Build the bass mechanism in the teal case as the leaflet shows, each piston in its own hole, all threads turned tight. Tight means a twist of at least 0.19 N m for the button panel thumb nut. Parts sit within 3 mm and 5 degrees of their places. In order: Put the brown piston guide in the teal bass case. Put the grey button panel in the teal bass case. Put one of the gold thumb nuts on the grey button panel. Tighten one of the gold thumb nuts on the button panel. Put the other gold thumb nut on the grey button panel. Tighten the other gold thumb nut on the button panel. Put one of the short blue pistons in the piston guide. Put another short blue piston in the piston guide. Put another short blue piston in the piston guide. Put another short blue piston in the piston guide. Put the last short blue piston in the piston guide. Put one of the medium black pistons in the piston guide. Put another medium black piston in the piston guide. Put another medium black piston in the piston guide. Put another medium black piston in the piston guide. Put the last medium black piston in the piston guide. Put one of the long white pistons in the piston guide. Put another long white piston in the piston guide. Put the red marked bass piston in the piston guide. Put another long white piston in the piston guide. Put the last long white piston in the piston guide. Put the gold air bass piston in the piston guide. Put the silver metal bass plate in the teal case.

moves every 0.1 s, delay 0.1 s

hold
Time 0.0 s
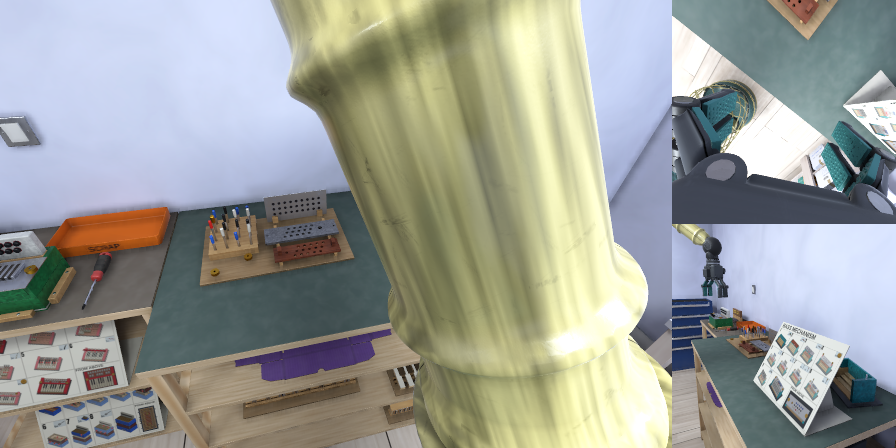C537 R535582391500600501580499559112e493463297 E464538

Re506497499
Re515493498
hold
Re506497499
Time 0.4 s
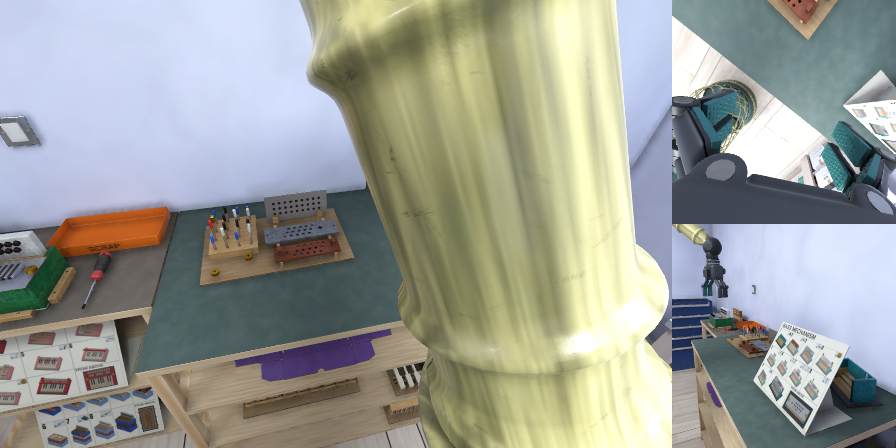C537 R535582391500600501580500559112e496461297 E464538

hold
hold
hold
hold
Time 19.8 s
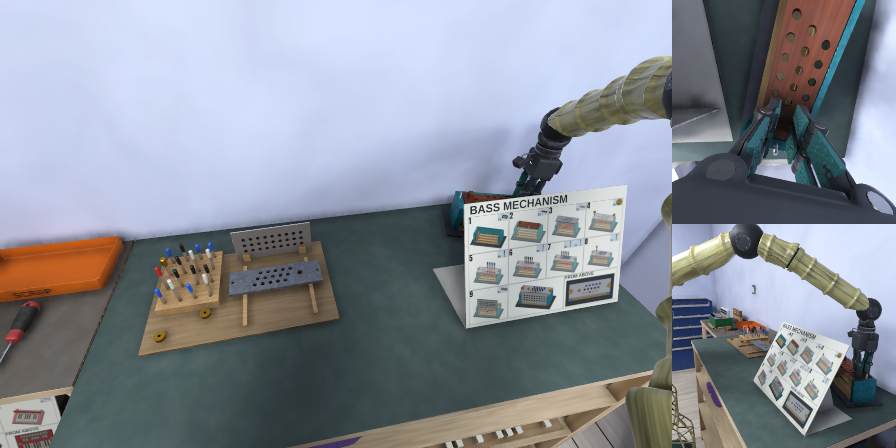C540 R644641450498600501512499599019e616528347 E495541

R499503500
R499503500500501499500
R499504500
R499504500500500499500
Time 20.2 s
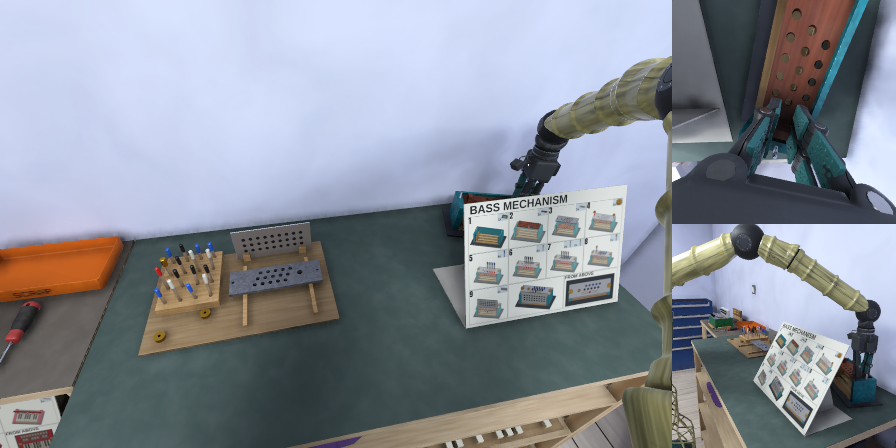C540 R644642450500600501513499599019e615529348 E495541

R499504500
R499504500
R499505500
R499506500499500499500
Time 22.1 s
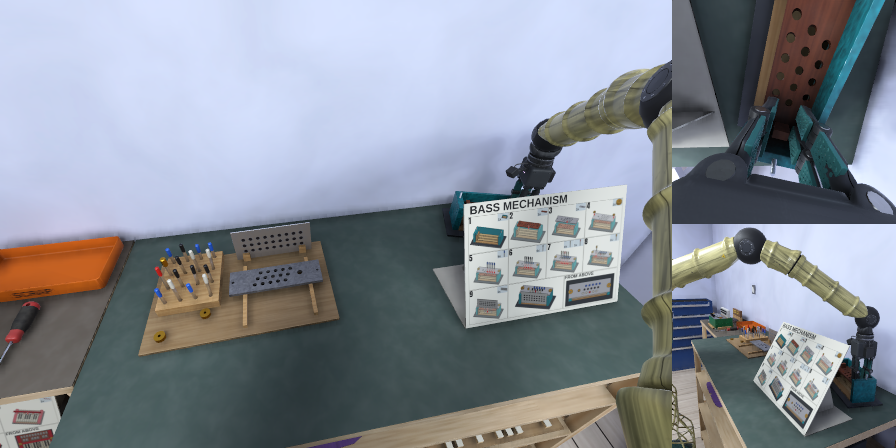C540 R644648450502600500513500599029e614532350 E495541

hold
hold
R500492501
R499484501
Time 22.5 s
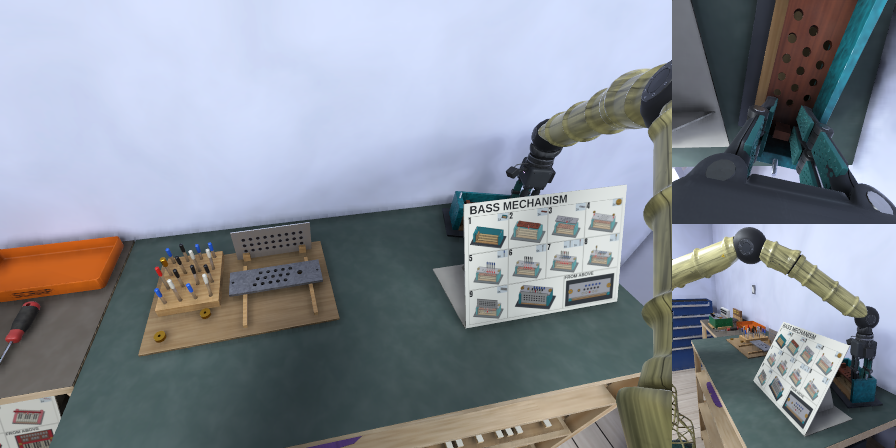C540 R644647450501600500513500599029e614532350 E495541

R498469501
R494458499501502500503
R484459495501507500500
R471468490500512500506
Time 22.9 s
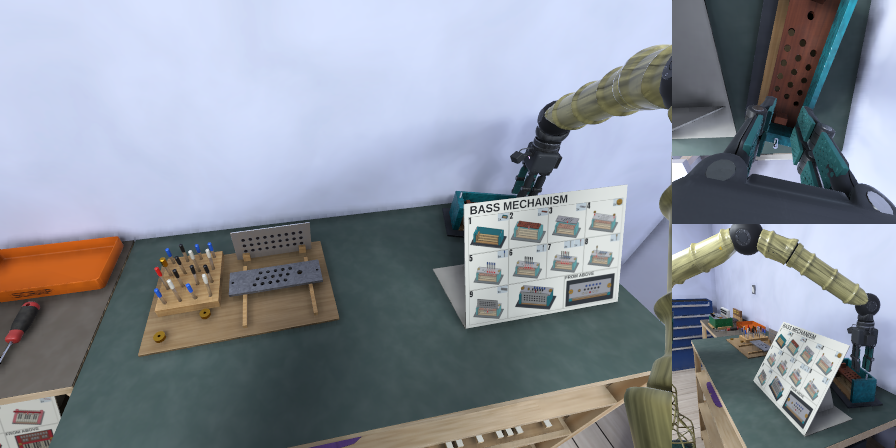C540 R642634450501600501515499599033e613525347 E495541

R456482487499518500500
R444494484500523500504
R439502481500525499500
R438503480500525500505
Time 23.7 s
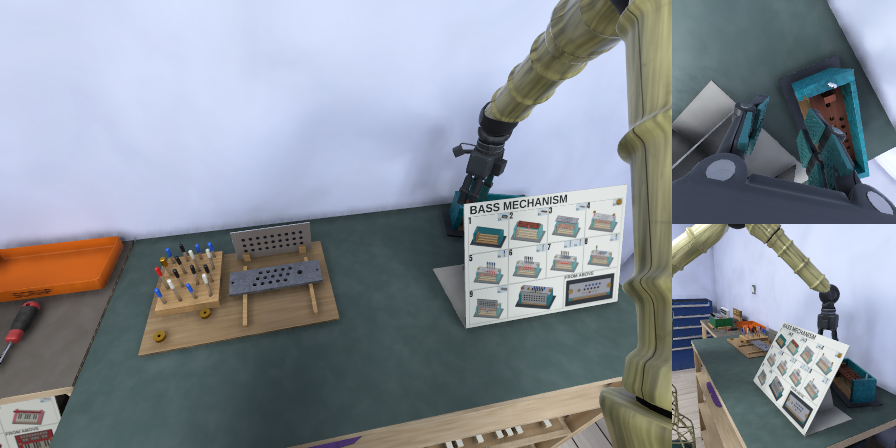C540 R592631433502600502578497562049e574497342 E495541

R438504481500525501500e446489497
R438504481500526500505
R438506481499526500500
R438506481500525501504
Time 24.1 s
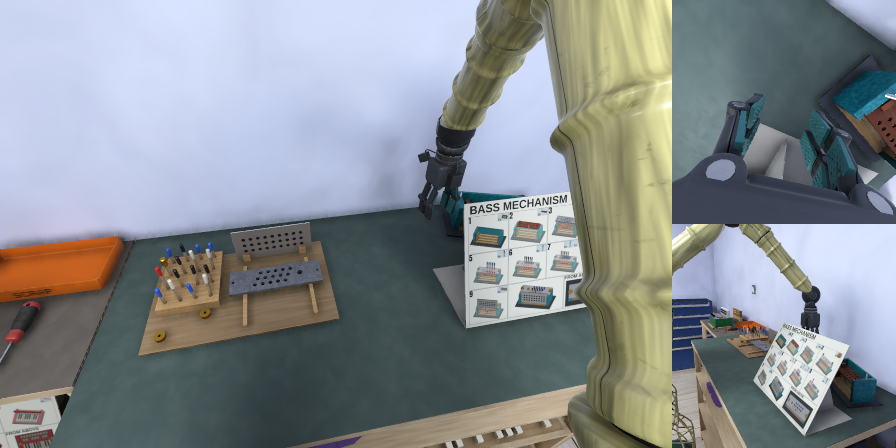C540 R565633424502600501596498527059e549493340 E495541

R438505480500525501500
R439505480500525501505
R438505481500525500500
R438506481500525500504e454501485
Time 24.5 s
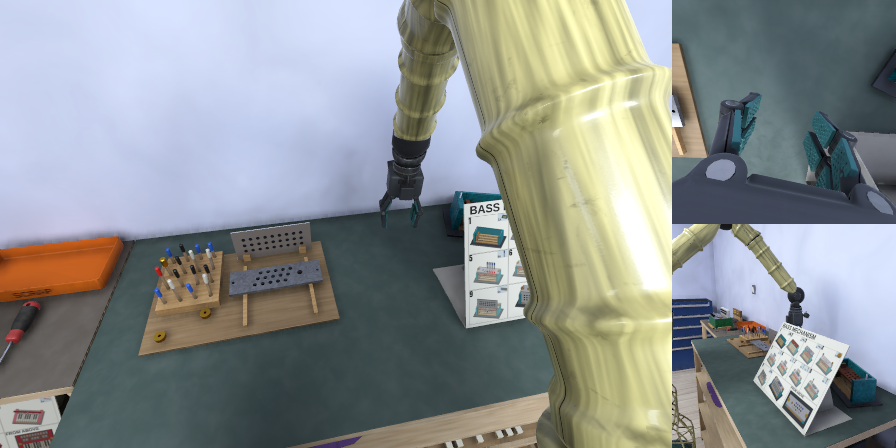C540 R538636416502600502599498489068e524492334 E495541

R439505481500525501500e473497487
R444505481500524501500e488495490
R467503489500515500500e507495498
R489500497e525495505
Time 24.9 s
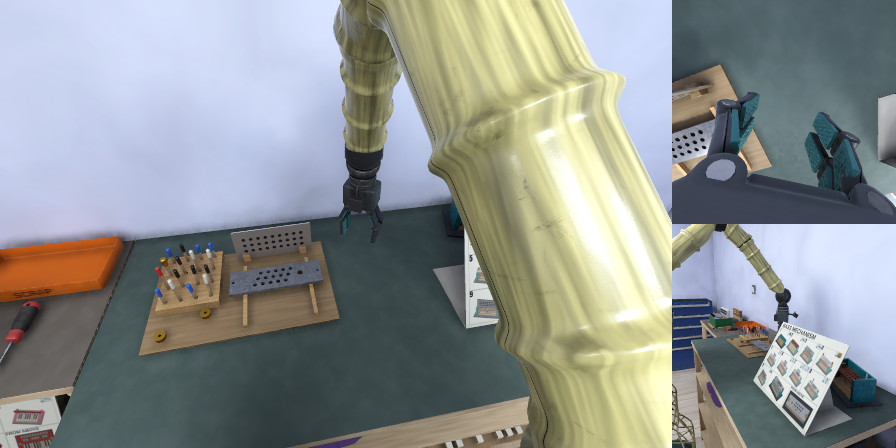C540 R516638408503600502590498457071e517491329 E495541

Re533495508
R503500500e533496509
Re531497509
Re530499508
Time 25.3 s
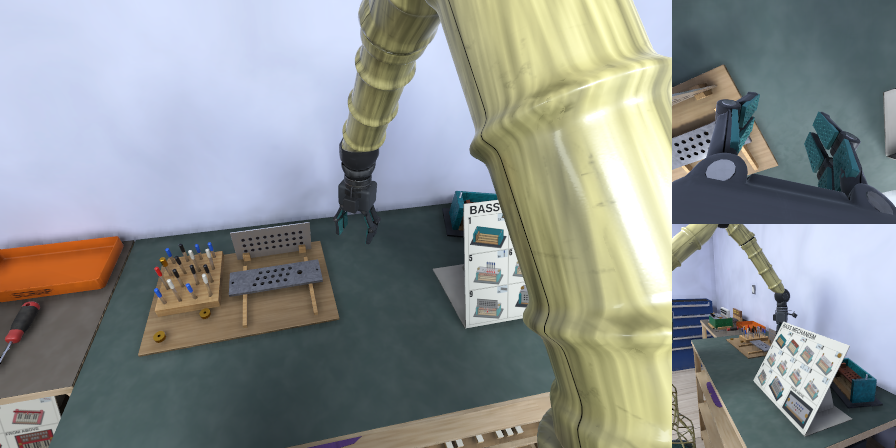C540 R515638408502600502590499457071e526489332 E495541

Re529501508
R500500500500501500505e528501507
R482501495500508500500e507501503
R456504486500518500507e472502495
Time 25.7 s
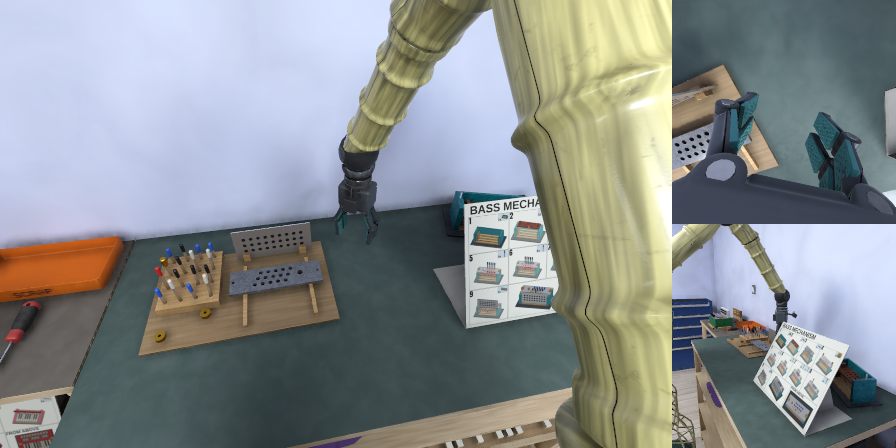C540 R514638408501600501589499455076e538489335 E495541

R439505481500524500500
R436505480501526500500
R456503486501518500500e467503490
R484501494e505502504
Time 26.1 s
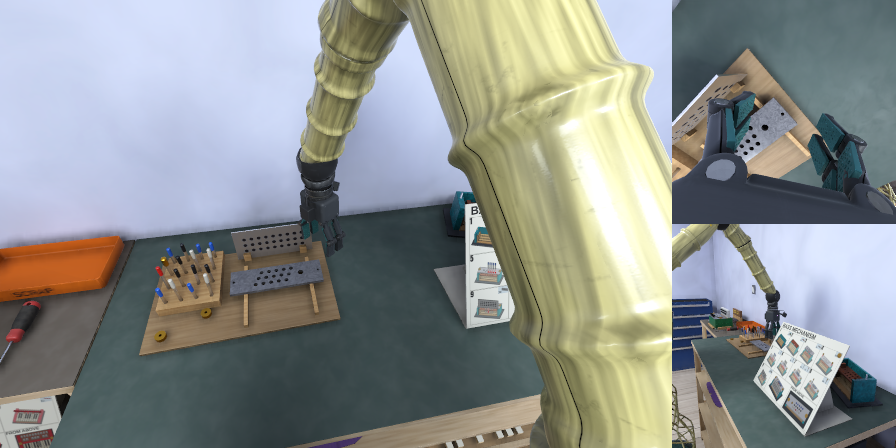C540 R490640400502600502568500426080e519491330 E495541

Re527501512
R503501501499500501500e531502513
R500500500e530503513
R499499500500500500500e530504513
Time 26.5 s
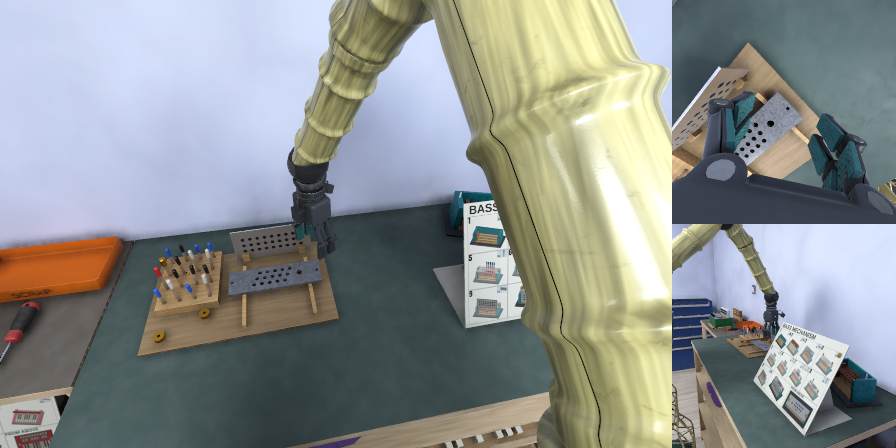C540 R489641399501600501567500426080e526491333 E495541

R501500500e530505512
R502501500500500500505e530507512
R484501495500507500500e506505506
R457503487501518500509e473504498
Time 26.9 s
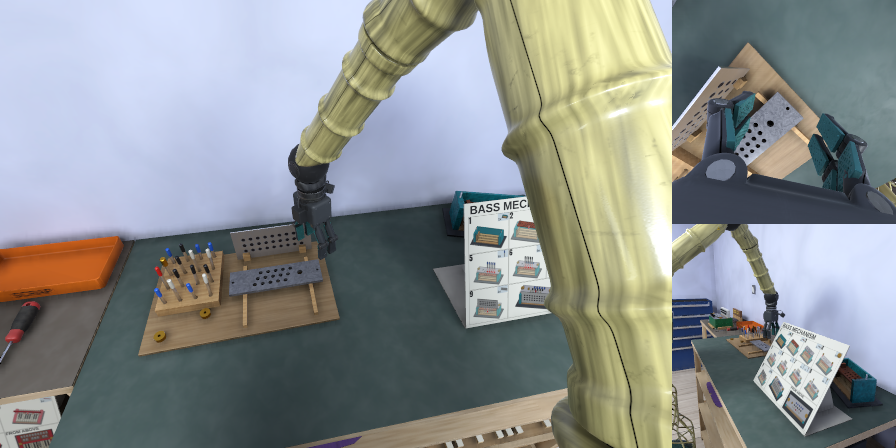C540 R486641398501600501564500423085e537494339 E495541

R440505481501524500500e450504490
R436507479501525500500e442506485
R446510482500522500500e446508486
R460515487500517501500e461512493
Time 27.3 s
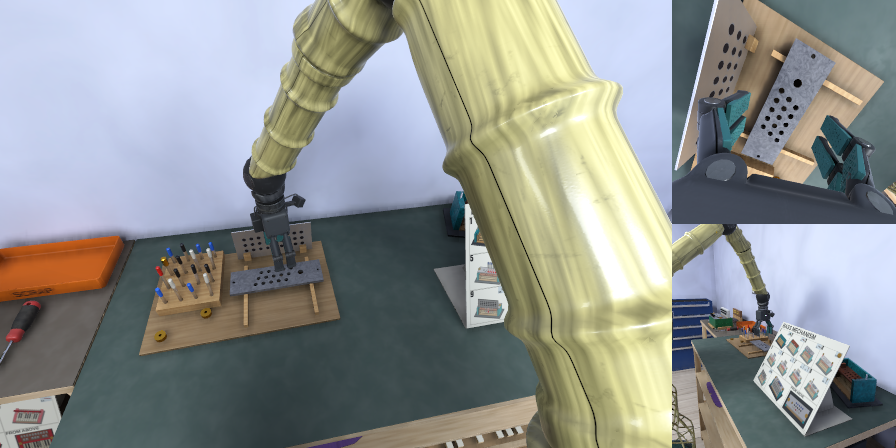C540 R461644390502600502533501405090e515497334 E495541

R475517492500511501500e481514503
R488516496500505500503e495512507
R496511499e499508506
Re500503502
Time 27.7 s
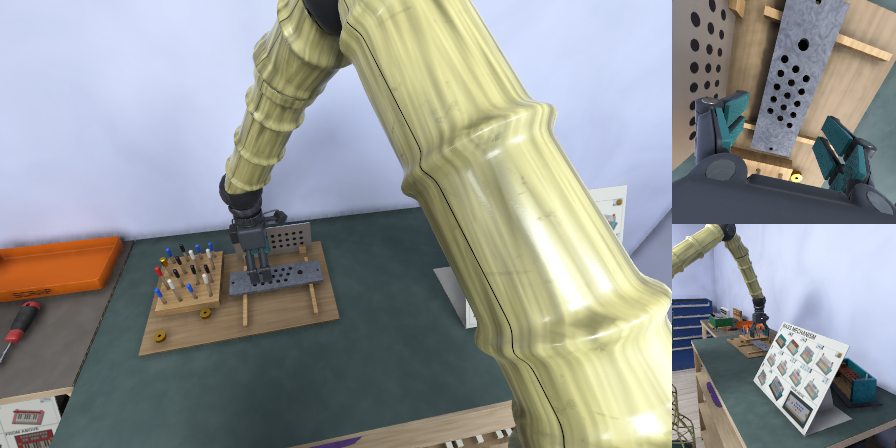C540 R454651388502600501522501403093e509502335 E495541

R500500500501500501500
hold
hold
hold
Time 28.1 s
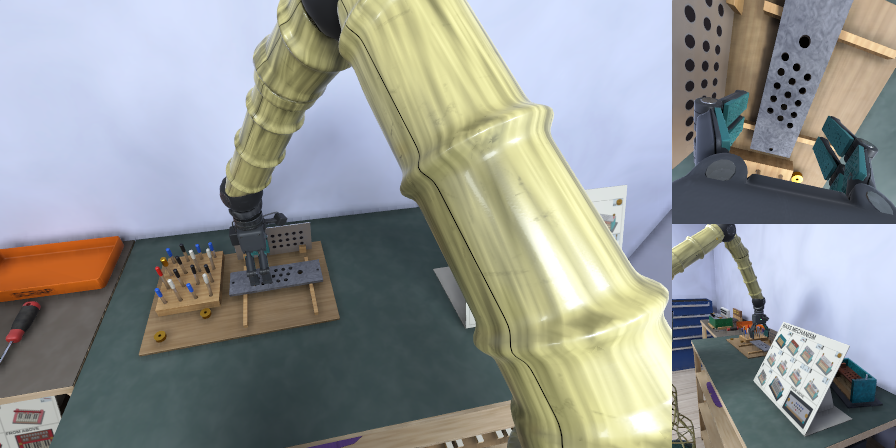C540 R454651388501600502522502403093e509502335 E495541

hold
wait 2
R501500500
hold
hold
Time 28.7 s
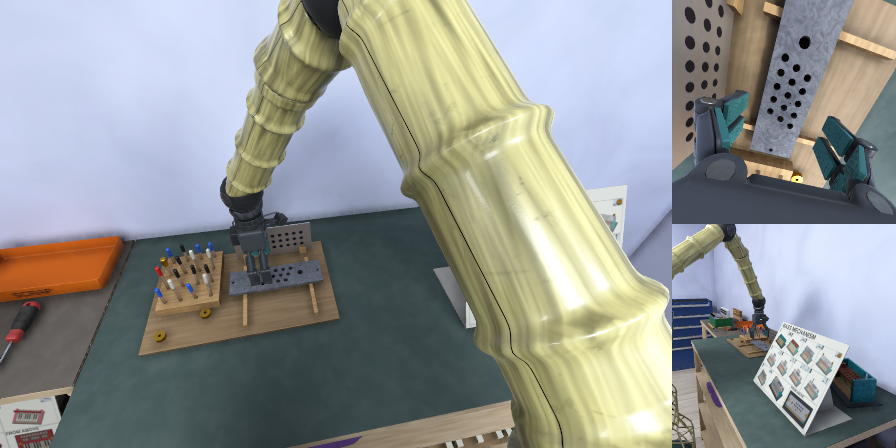C540 R454651388501600502522502403093e509502335 E495541

hold
R499503499
R498507499
R497512499500501501500
R497516500e503512511
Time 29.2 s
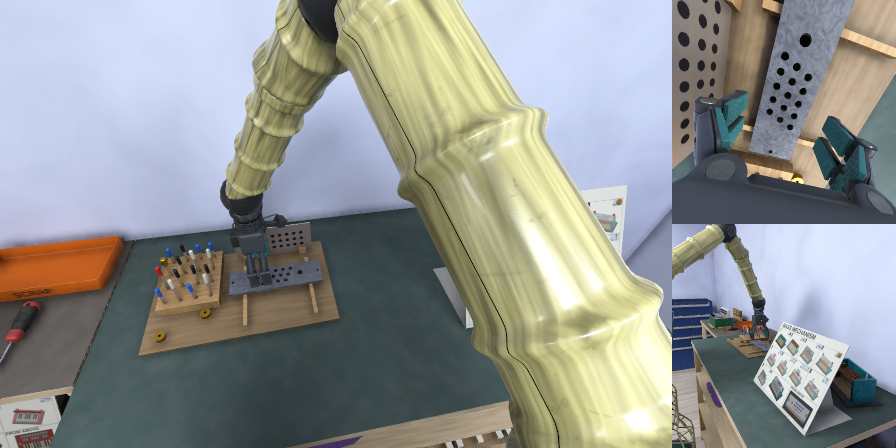C540 R454654388500600502522502402093e508504336 E495541

R499517500e507515514
R500516500e504512510
R500512500500500500500
R500507500
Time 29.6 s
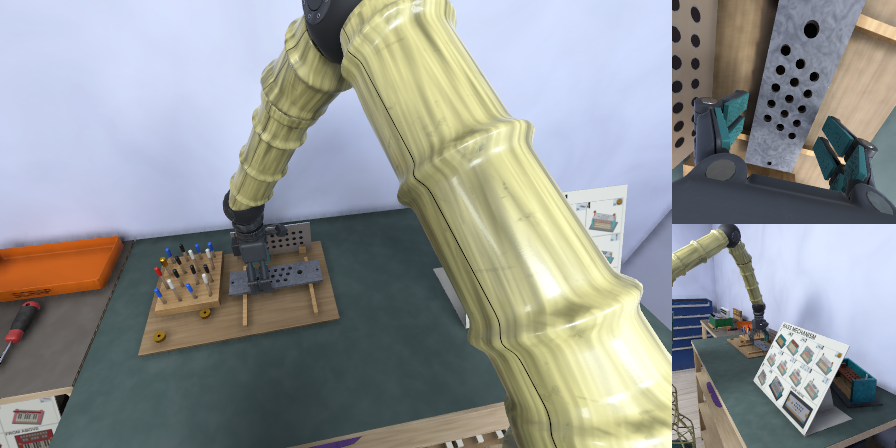C540 R453661388500600502522502402093e509509340 E495541

hold
hold
R500500500500500500467
hold
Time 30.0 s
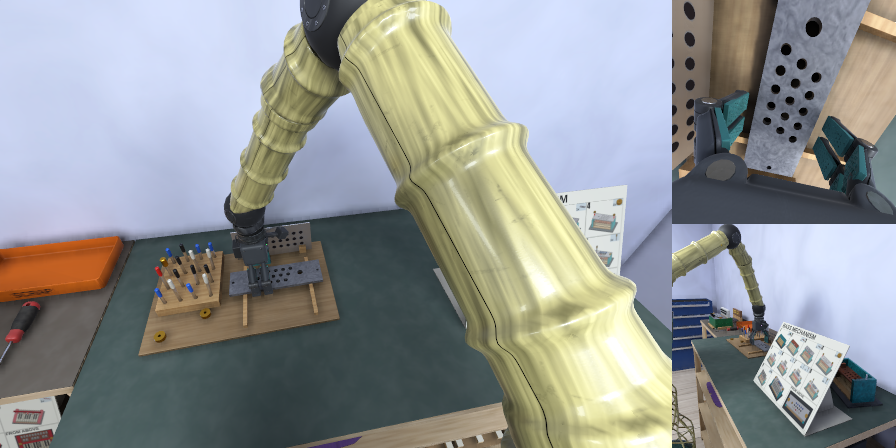C540 R453662388500600502522502402089e509510341 E495541

hold
hold
hold
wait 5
R500493500
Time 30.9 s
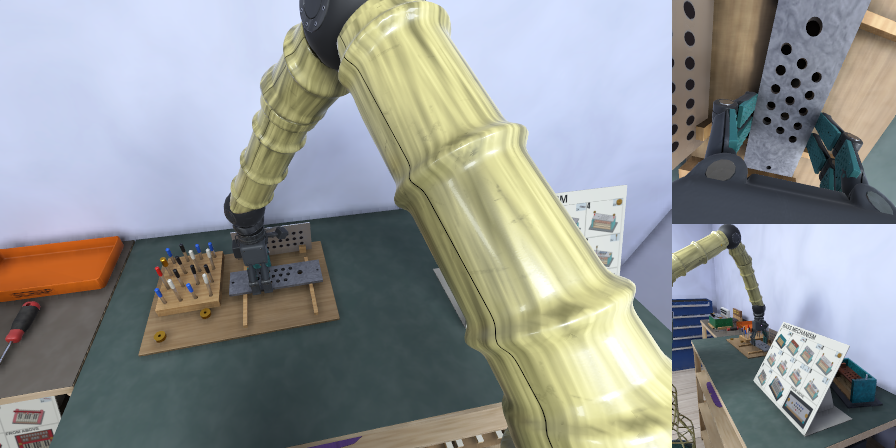C540 R453662388500600502522502402075e509510341 E495541

R502484500500499500500
R510476503500496500500
R519472507500492500500
R531476511499487500500e539486506
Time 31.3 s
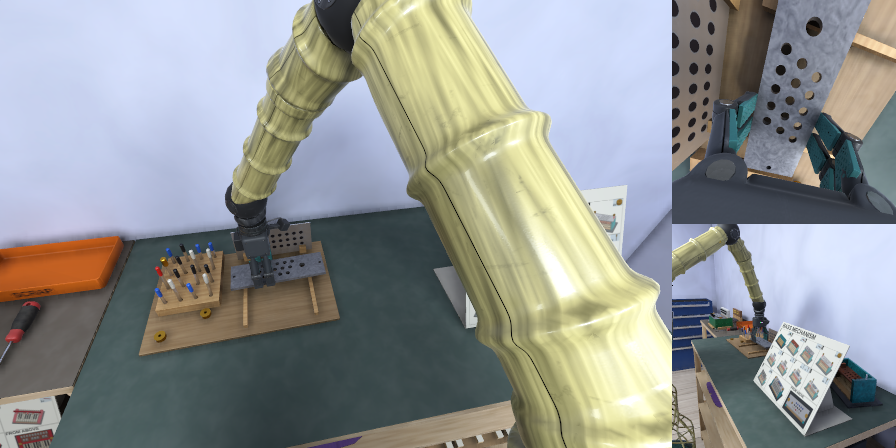C540 R457652389500600502528502404075e516503339 E495541

R542483514499482500500e548490510
R548489516499480500500e552495512
R549493516500479499500e551498511
R549494516500478499500e551500510
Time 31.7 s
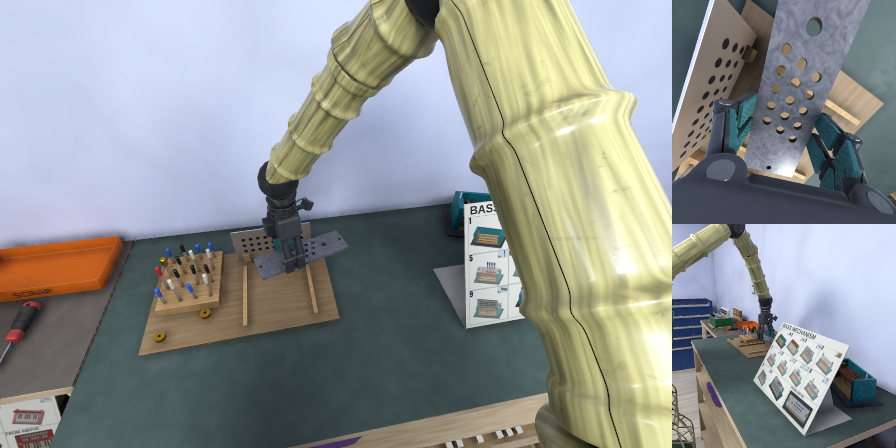C540 R477647396500600502555501417075e538501344 E495541

R550494516500479499500e551502508
R550494517500479499500
R550493517500478500500
R549493517500479500500e553506502
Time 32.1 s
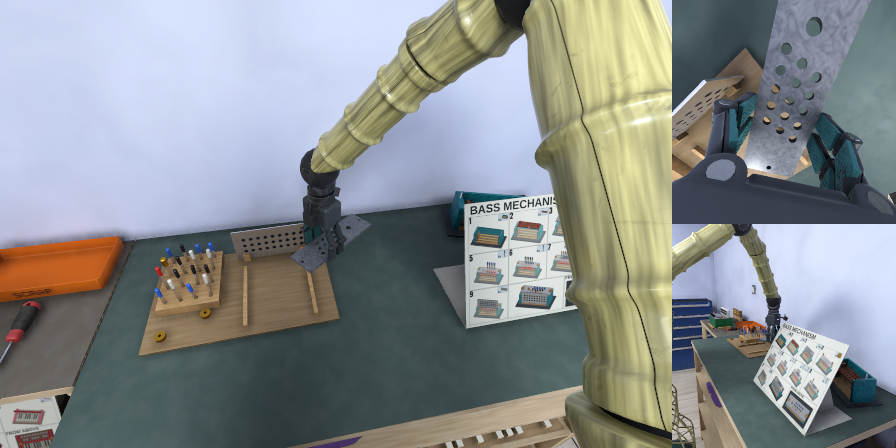C540 R499644404500600502580501440075e561502347 E495541

R550494516499479499500e552509501
R550494516499479499500e550509499
R550494516500478500500e549510497
R549494516500478500500e548511495
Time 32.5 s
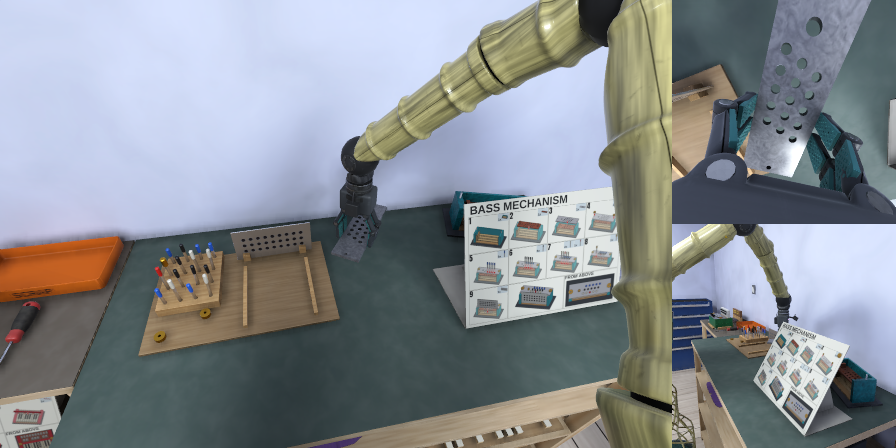C540 R521642411500600501595501469075e584506347 E495541

R549494516500479499500e546513494
R549494516500479499500
R550494517500479500500
R549494516500479500500e540515490
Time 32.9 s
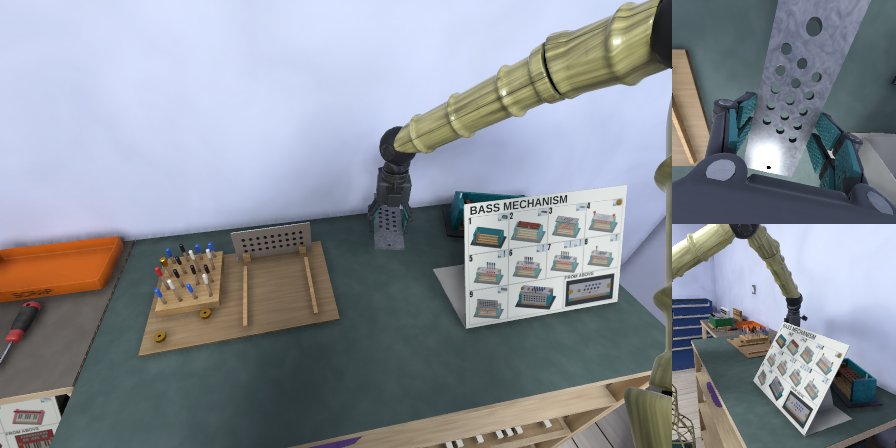C540 R543639419500600501600500502075e604512344 E495541

R549494516500478500500e539516490
R549494516500478500500e536515489
R549494516500479500500e533515489
R549494516500479499500e530516489
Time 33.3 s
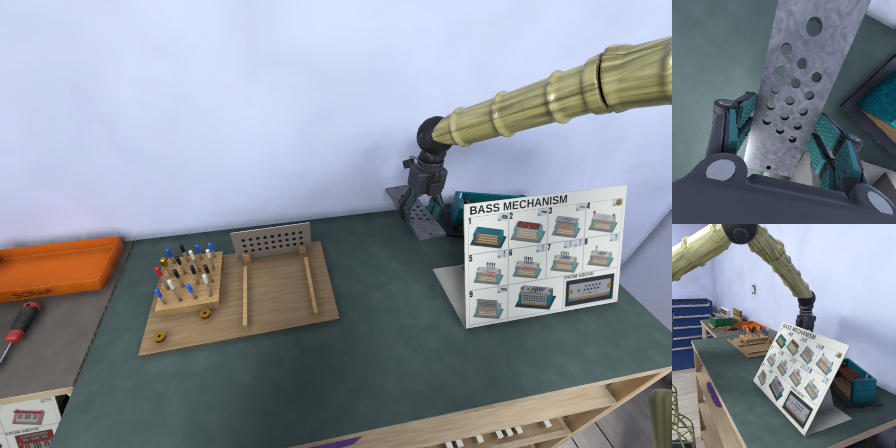C540 R562637426499600501595500531075e617517341 E495541

R549493516501478499500
R549494516500478500500
R549493516500479500500e523516491
R549493517500479500500e522518492
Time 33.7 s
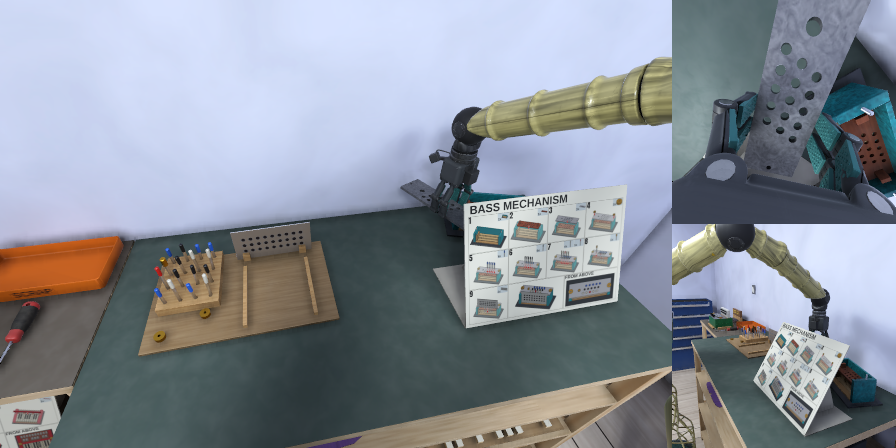C540 R584634433500600501580500561075e630524336 E495541

R549494516501478500500
R548494516501478500500
R548494516500478500500
R548493516500478500500e511517498
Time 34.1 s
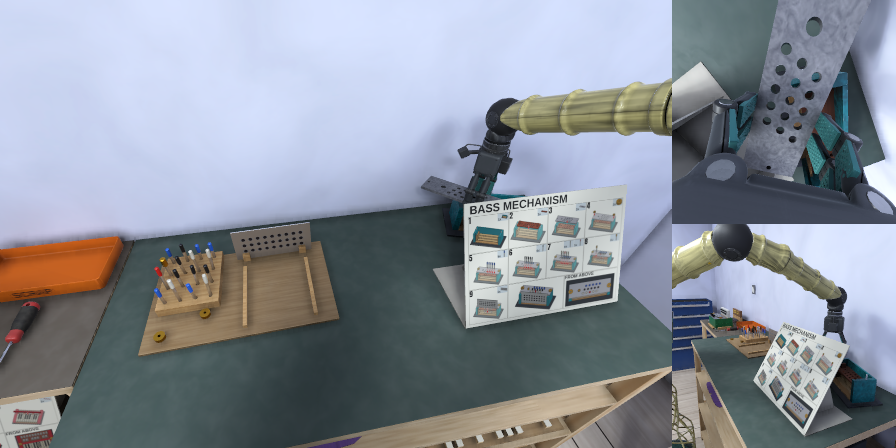C540 R608631442499600501551500586075e639534334 E495541

R549493516501479499500e510516498
R547497515501480499500e506516501
R542500515501481500500
R532506511500485500500
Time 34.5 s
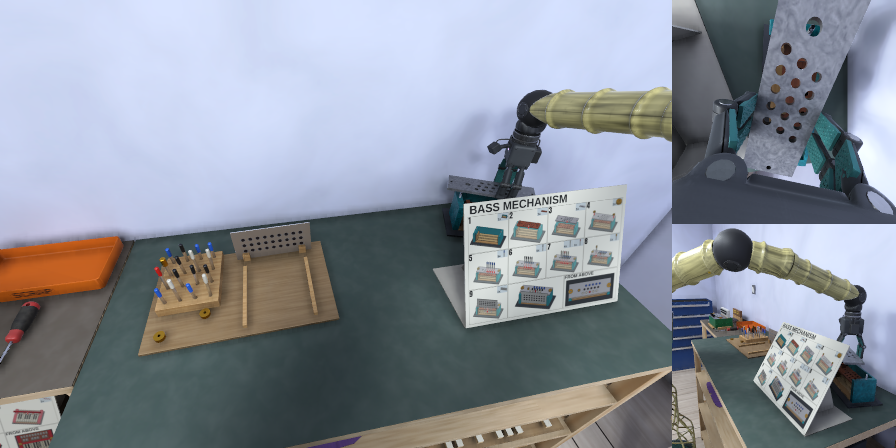C540 R627630449500600501526499597075e642539334 E495541

R522511507501490499500
R511512503501494499500
R503510501
R499504500
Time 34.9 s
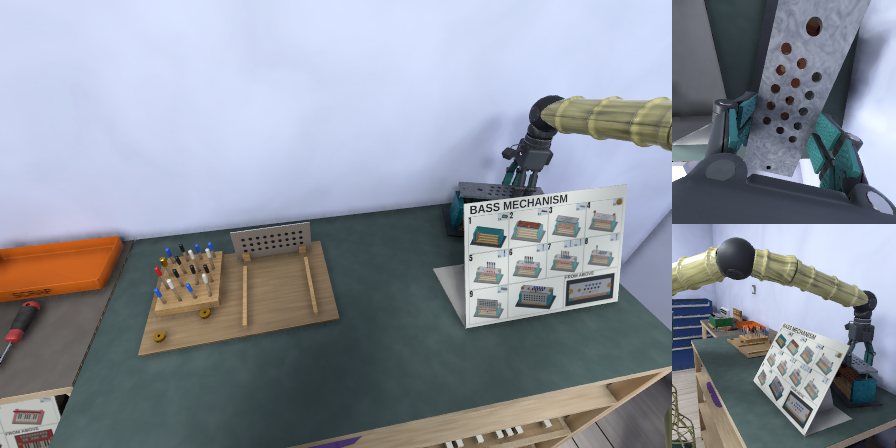C540 R635635452500600501512499599075e642545336 E495541

hold
R499499499
hold
hold
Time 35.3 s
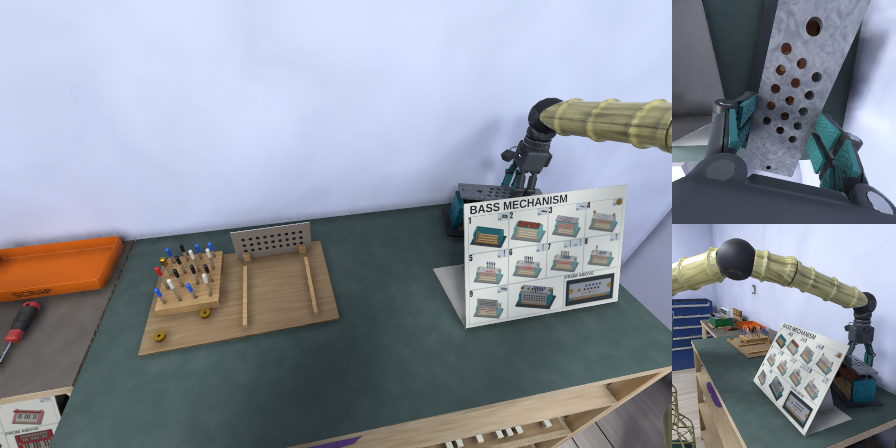C540 R635635452500600501512499599075e642545336 E495541

hold
R498498499
hold
hold
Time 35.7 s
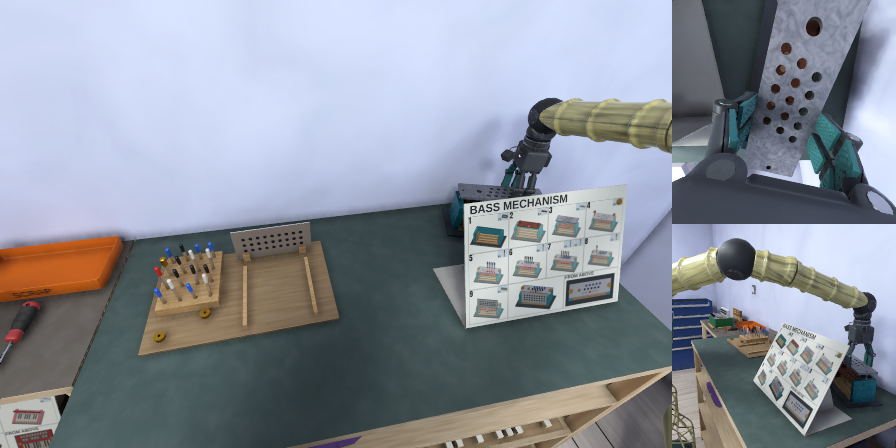C540 R635635452500600501512499599075e642545336 E495541

hold
R499499500
R498499500500500501500
R498500500
R499502500
R499504500
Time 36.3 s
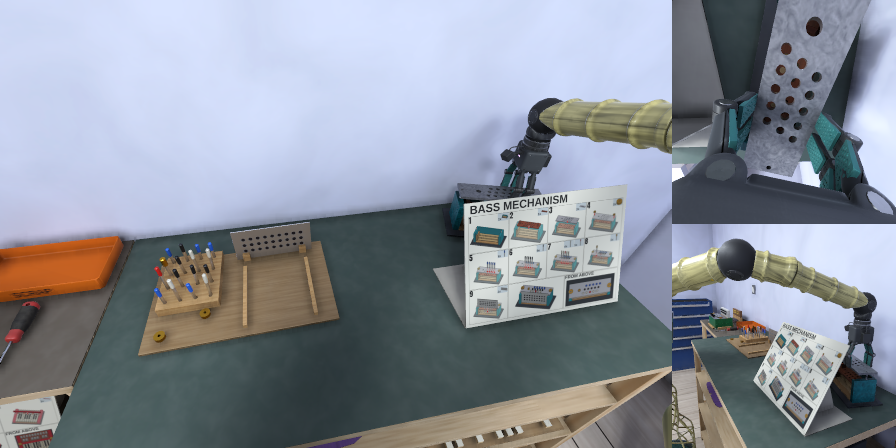C540 R635636452499600501512499599075e642546336 E495541

R499504500
R499504500
R499504500
R500505499
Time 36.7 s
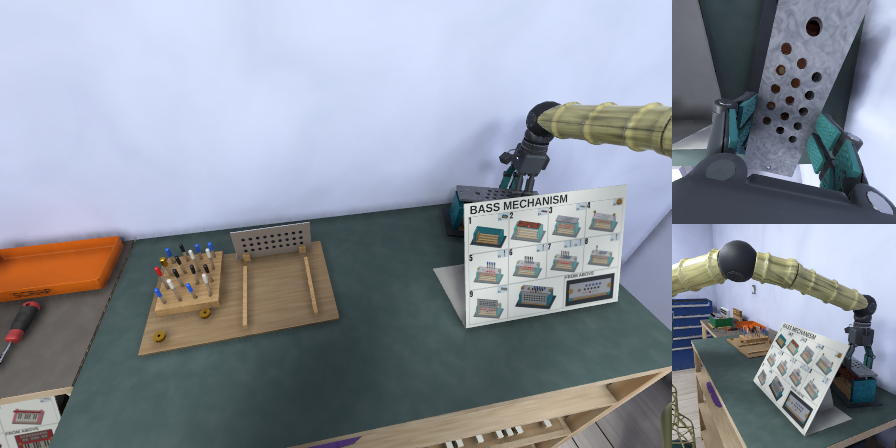C540 R635638452499600501512499599075e641547337 E495541

R500504499
R499504500
R499504500
R499503500
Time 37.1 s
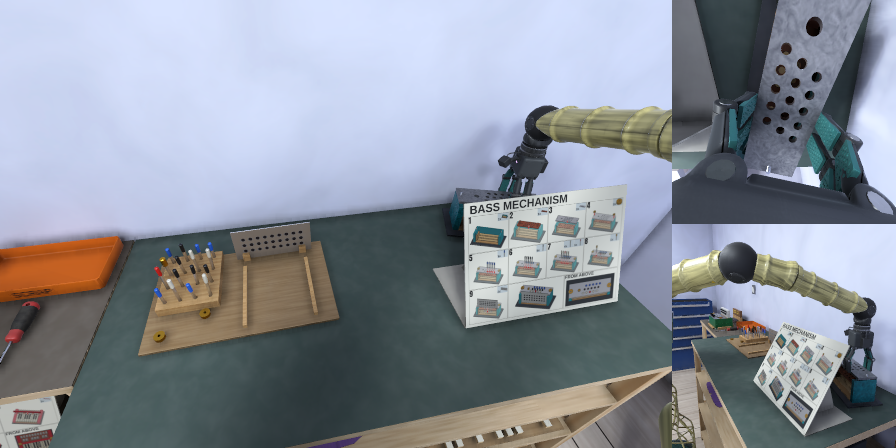C540 R635641452499600501512499599075e641548337 E495541

R499502500
R499503500
hold
R499500500500500500500
hold
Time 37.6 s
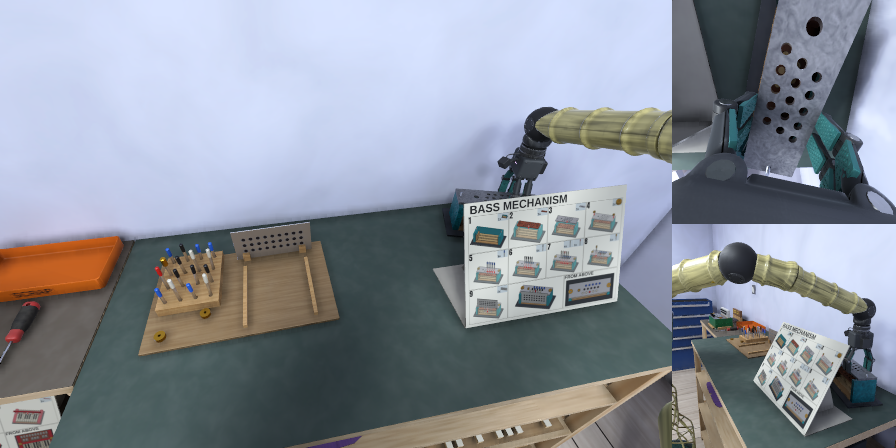C540 R635641452499600502512499599075e641548337 E495541

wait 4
R499499500
hold
hold
hold
R499499500500500500513
hold
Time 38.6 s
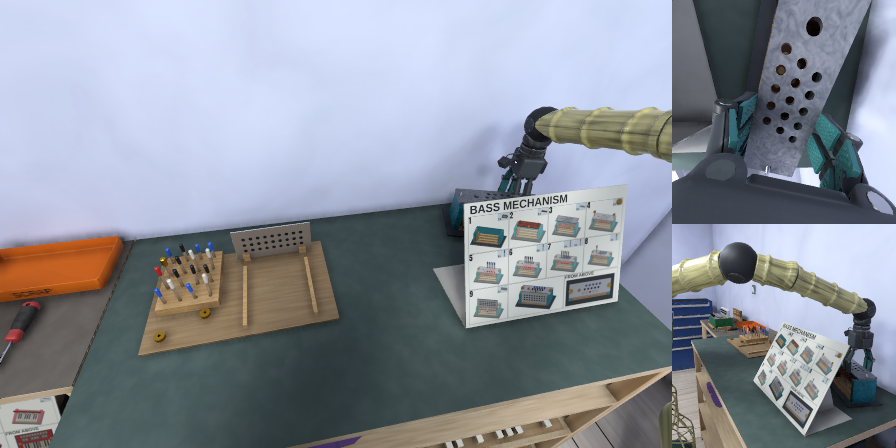C540 R635641452499600502512499599075e641548337 E495541

hold
hold
hold
hold
R500492499
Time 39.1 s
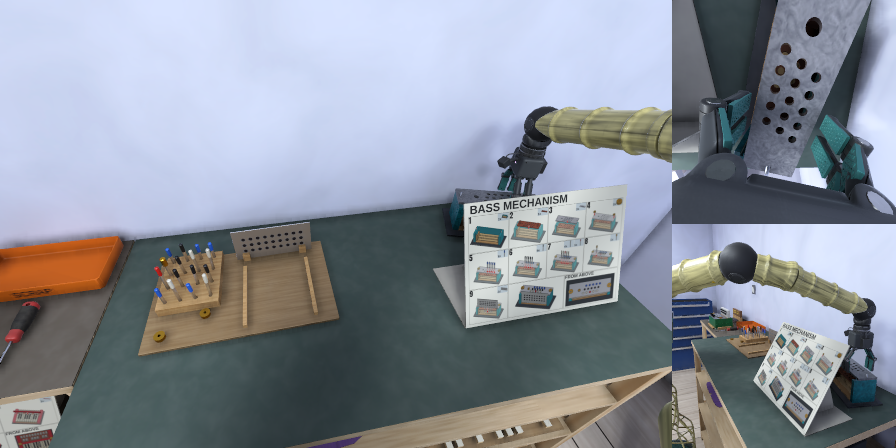C540 R635641452499600502512499599088e641548337 E495541

R498483498500501500500
R487476494500502500500
R475476489500503500495
R461483483500504500500e503480490
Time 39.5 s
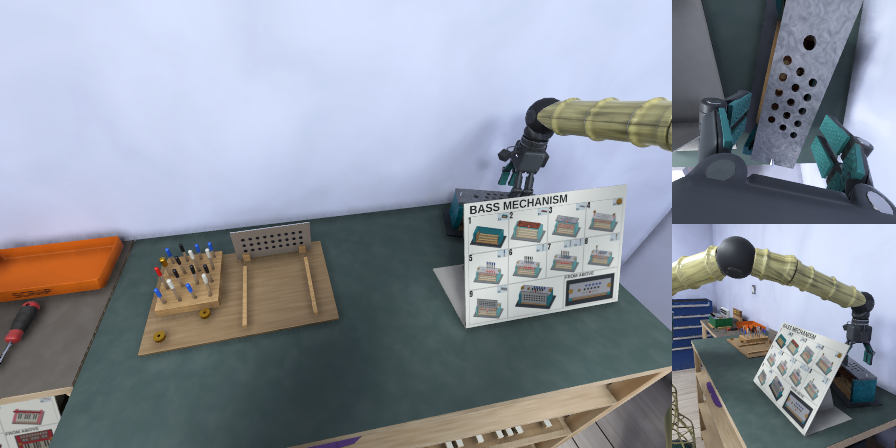C540 R629633450499600502515498599084e642541334 E495541

R449492478499505500495e502482491
R442500476499506500500e498484495
R440504475499507500497e494483498
R439505474500507500500e491484501
